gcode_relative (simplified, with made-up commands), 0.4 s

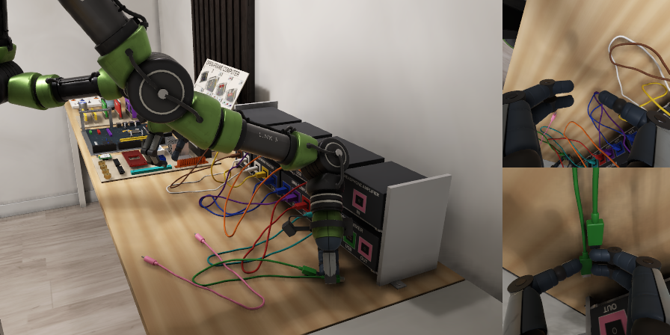R 570 -357 780, 8 -5 -100, 52 85 0, 10, tips 0 -14 127, 12 13 130, -12 13 130. L 383 110 896, 2 -3 -100, 87 49 0, 32, tips 0 25 130, 12 -24 131, -12 -24 131. Base. Camera 113 -978 1305, 39 85 -36, 91 -42 0

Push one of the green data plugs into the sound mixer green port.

T1 G91 G1 X0.4 Y0.1 Z6.3 A0.0 B0.0 C0.0 S0.0
T2 G91 G1 X0.0 Y0.0 Z0.0 A0.0 B0.0 C0.0 S32.1
